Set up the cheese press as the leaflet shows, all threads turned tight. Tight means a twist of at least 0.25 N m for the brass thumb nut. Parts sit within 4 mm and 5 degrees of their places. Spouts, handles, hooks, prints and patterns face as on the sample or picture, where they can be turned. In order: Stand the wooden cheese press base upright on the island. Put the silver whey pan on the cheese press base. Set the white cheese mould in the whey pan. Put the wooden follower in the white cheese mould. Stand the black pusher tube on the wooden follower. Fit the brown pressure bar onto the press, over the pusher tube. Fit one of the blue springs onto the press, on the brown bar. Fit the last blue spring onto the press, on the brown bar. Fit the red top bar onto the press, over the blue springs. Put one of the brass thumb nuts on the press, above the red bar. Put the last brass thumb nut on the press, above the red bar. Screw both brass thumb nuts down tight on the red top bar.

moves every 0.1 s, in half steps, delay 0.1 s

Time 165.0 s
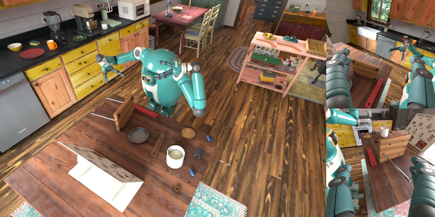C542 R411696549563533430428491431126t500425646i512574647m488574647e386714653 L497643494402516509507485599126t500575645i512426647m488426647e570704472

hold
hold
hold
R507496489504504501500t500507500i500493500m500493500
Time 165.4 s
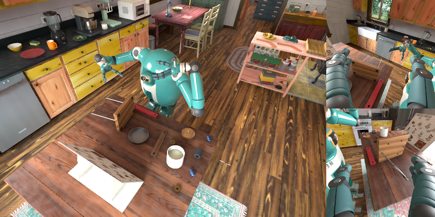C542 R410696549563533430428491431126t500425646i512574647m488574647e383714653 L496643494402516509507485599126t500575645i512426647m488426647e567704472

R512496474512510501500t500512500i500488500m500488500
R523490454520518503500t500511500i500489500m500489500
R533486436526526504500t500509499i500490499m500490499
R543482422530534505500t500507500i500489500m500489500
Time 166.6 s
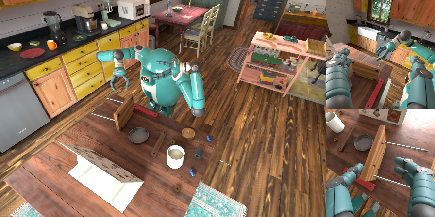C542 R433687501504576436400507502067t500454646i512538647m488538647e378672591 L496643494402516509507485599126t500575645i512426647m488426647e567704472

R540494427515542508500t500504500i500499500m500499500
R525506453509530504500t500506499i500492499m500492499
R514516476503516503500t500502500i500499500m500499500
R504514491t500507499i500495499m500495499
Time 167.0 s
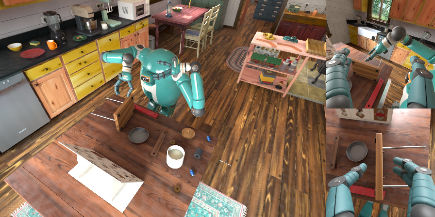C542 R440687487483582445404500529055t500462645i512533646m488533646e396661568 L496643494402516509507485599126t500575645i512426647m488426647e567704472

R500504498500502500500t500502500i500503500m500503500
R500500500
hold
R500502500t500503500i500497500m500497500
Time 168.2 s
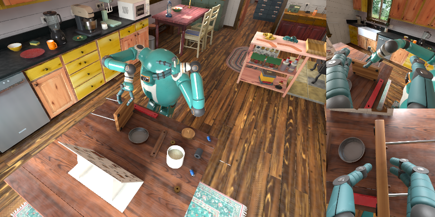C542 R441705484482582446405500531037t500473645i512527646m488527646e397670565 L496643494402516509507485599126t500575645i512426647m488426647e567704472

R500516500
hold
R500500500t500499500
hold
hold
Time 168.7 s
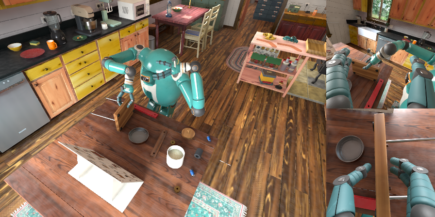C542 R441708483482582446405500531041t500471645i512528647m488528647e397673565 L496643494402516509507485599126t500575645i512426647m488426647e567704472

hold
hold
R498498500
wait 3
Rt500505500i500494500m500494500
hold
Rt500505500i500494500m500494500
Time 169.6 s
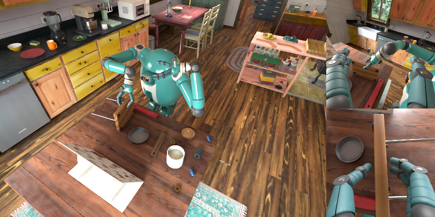C542 R441708483482582446405500531034t500474645i512525647m488525647e397673566 L496643494402516509507485599126t500575645i512426647m488426647e567704472

Rt500505500i500494500m500494500
Rt500505500i500494500m500494500
Rt500505500i500494500m500494500
Rt500505500i500499499m500499499
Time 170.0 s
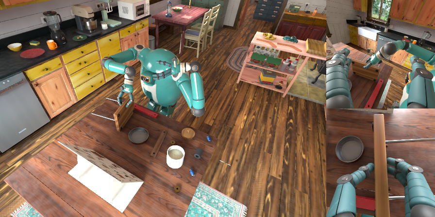C542 R441708483482582446405500531023t500480645i512519647m488519647e397673566 L496643494402516509507485599126t500575645i512426647m488426647e567704472

Rt500501500i500498499m500498499
Rt500511496i500489496m500489496
Rt500523489i500479492m500479492
Rt500532482i500472487m500471487
Rm500473488
hold
Ri500473488
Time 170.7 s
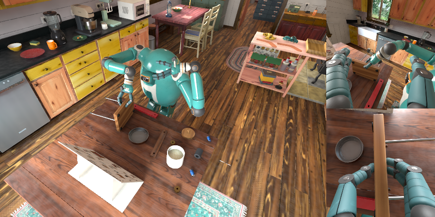C542 R441708483482582446405500531018t500482645i512517646m488517646e397673566 L496643494402516509507485599126t500575645i512426647m488426647e567704472

hold
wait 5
R498494500500500502500
R492484500501498504500
R476478498501492504500
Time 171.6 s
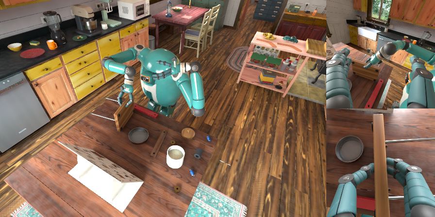C542 R441708483482582446405499531018t500482645i512517646m488517646e397672565 L496643494402516509507485599126t500575645i512426647m488426647e567704472

R449478498499486504500
R432476503498480501500
R423482503498476500500
R424486501498476501500e460504548
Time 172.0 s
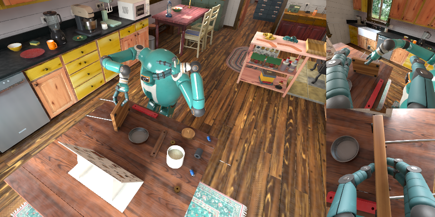C542 R431705483485582445402497521018t500482645i512517647m488517647e392672571 L496642494402516509507485599126t500575645i512426647m488426647e567704472

R424492499500476502500e465504545
R426492499500476500500e470504540
R424492501500476500500e475506537
R424492501500478502500e480506532
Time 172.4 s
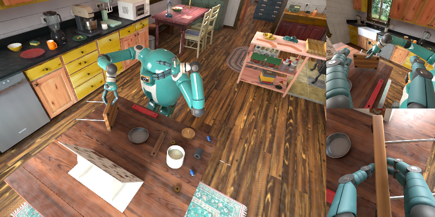C542 R415705482496582443400497503018t500482645i512517647m488517647e384674581 L496643494402516509507485599126t500575645i512426647m488426647e567704472

R424492501498478501500e486504525
R430494500498478501500e490506518
R440496500500480502500e493504511
R459502501500486502500e497504505
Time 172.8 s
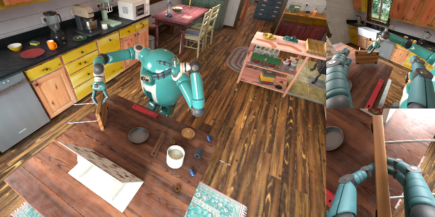C542 R398705482506582443401497486018t500482645i512517647m488517647e380676586 L496642494402516509507485599126t500575645i512426647m488426647e567704472

R481508502e499506504
R498508501500498500500e500506502
R503508503e500506500
R503504503e500504502
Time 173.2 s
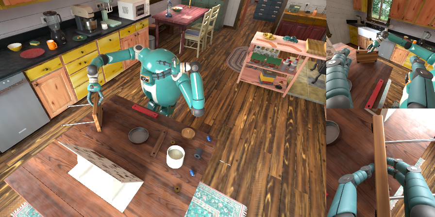C542 R392707481509582443402497479018t500482645i512517647m488517647e380678587 L496642494402516509507485599126t500575645i512426647m488426647e567704472

Re500500502
R500502502
hold
Ri500472486m500473487
hold
R500504502
R500506502
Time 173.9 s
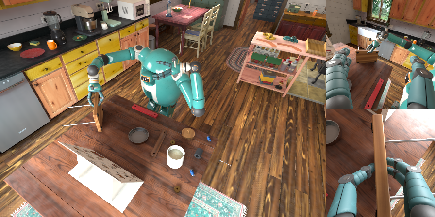C542 R393708481509582443402497479018t500483644i512517647m488517647e380678587 L496643494402516509507485599126t500575645i512426647m488426647e567704472

hold
hold
R500494502500500500500
hold
hold
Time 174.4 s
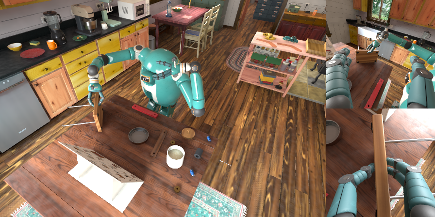C542 R393708481509582443402497479018t500482644i512517647m488517647e380678587 L496643494402516509507485599126t500575645i512426647m488426647e567704472

R500494502
R500492502
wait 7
R502500500500500500500t500526487i500476489m500476489
Rt500512495i500490496m500490496
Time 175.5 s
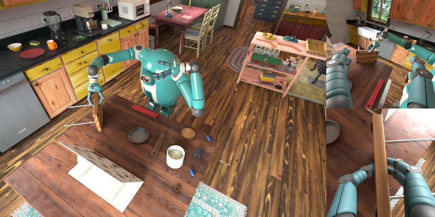C542 R393708481509582443402497479018t500482644i512517647m488517647e380678587 L496643494402516509507485599126t500575645i512426647m488426647e567704472

Rt500499500i500501500m500501500
Rt500498500i500502500m500502500
Rt500497500i500503500m500503500
Rt500497500i500504500m500504500
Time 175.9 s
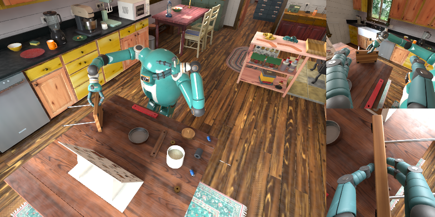C542 R393708481509582443402497479023t500479645i512519647m488519647e380678587 L496643494402516509507485599126t500575645i512426647m488426647e567704472

Rt500489500i500511500m500510500
Rt500485501i500515500m500514500
Rt500488500i500512499
R500500502t500494500
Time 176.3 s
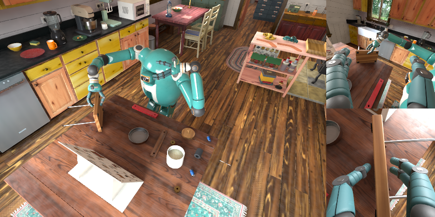C542 R393708481509582443402497479046t500468645i512531647m488530647e380678587 L496643494402516509507485599126t500575645i512426647m488426647e567704472

hold
Ri500501500
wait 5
R498492500
R498484501
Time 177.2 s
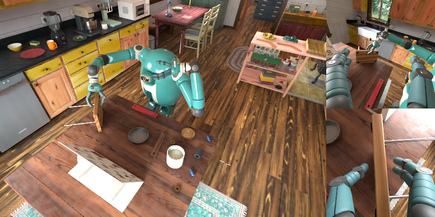C542 R393707482509582443402497479054t500464645i512535647m488535647e380678587 L496643494402516509507485599126t500575645i512426647m488426647e567704472

R492462508497506493500
R486442515493516486500
R467450529487528474500
R443474542484538463500
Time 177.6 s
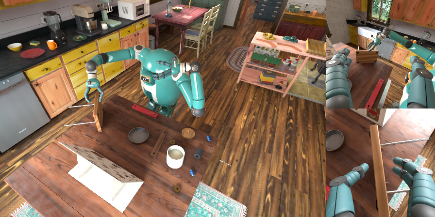C542 R389698485511578438401507491054t500464645i512535647m488535647e378676592 L496643494402516509507485599126t500575645i512426647m488426647e567704472

R426498553484542455500
R421508556482540453500
R421516556482538453500e482542588
R419518555483538451500
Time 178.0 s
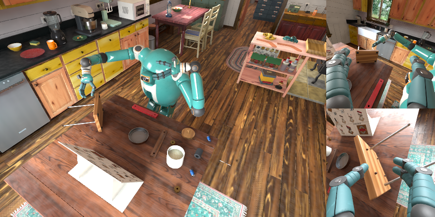C542 R375698495514566426408537515054t500464645i512535647m488535647e373683606 L496643494402516509507485599126t500575645i512426647m488426647e567704472

R422522554484534447500
R422530554484532445500
R422534554484530445500
R424536554484528445500
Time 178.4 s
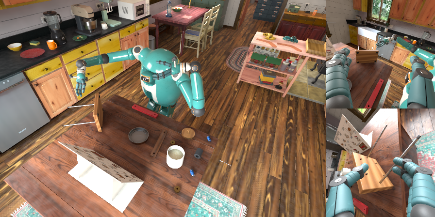C542 R358703507517550415437572530054t500464645i512535647m488535647e372693622 L496643494402516509507485599126t500575645i512426647m488426647e567704472

R427542549485524443500
R433546542485520441500
R450550519488516448500
R470552495491512459500
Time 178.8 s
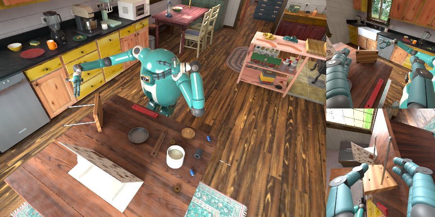C542 R342712516520532407479594528054t500464645i512535647m488535647e375705629 L496643494402516509507485599126t500575645i512426647m488426647e567704472

R490544481495508476500
R501530478
R504514484
hold
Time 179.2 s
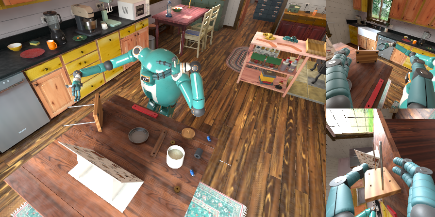C542 R340720513520526405495597525054t500464645i512535647m488535647e378711625 L496643494402516509507485599126t500575645i512426647m488426647e567704472

hold
R500500500
hold
R501502496t500506500i500493500m500492499
R501504486t500512500i500488500m500487499
R504506472500498500500i500488500
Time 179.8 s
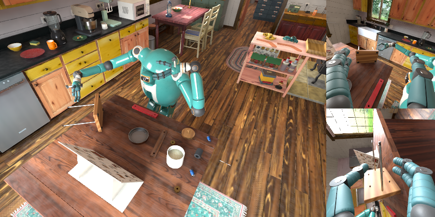C542 R340720512520526405494597525051t500465645i512534647m488533647e378712624 L496643494402516509507485599126t500575645i512426647m488426647e567704472

R508508459t500506499i500495499m500495499
R507510452500498500500t500501500i500499500m500499500
R508512455t500506498i500495499m500495499
R507510461t500517495i500487497m500487497
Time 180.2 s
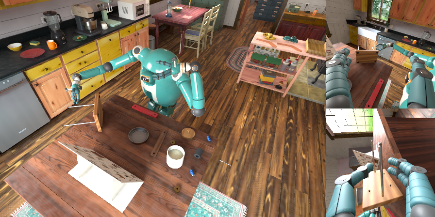C542 R341722504521526406494597525031t500475645i512524646m488523646e379711615 L496643494402516509507485599126t500575645i512426647m488426647e567704472

R506508466500500500500t500501500i500499500m500500501
R506508473t500495502i500502501m500503501
R507508479m500506502
R503506486
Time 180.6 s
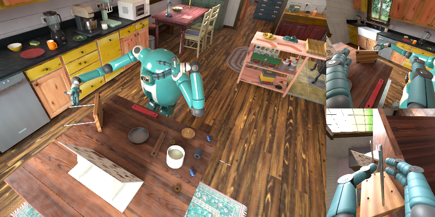C542 R343724496522526406494597525022t500481644i512520646m488519646e380711608 L496643494402516509507485599126t500575645i512426647m488426647e567704472

R502502492
hold
hold
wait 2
R498500500500498500500t500504500i500496500m500495500
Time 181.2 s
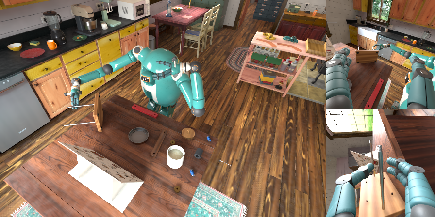C542 R344725494521526406494597525028t500477645i512521646m488522647e380711606 L496643494402516509507485599126t500575645i512426647m488426647e567704472

hold
R498500500t500504500i500495500m500495500
Rt500504500i500495500m500495500
Rt500504500i500496500m500495500
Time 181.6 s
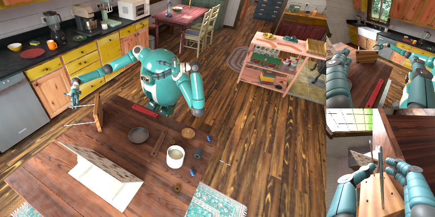C542 R343725494522526406494597525020t500480645i512518646m488517647e380710605 L496643494402516509507485599126t500575645i512426647m488426647e567704472

Rt500504500i500495500m500495500
Rt500504500i500495500m500495500
Rt500504500i500495500m500495500
Rt500504500i500495500m500499500
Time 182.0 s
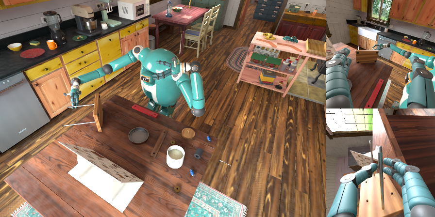C542 R343725494522526406494597525010t500485645i512513647m488512647e380710605 L496643494402516509507485599126t500575645i512426647m488426647e567704472

Rt500504500i500500499
Rt500505498i500495498m500494498
Rt500517491i500485493m500483492
Rt500527483i500476488m500474487
Rt500529481i500474486m500473485
Rm500473485
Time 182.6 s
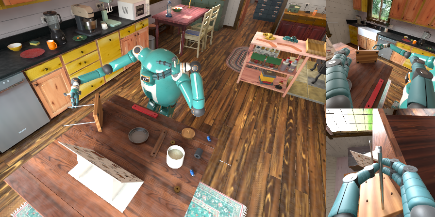C542 R343725494522526406494597525002t500490644i512509646m488509646e380710605 L496643494402516509507485599126t500575645i512426647m488426647e567704472

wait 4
R502500500
hold
hold
hold
R504494501500500502500
R506488501499500506500
R512480503497500512500e493498523
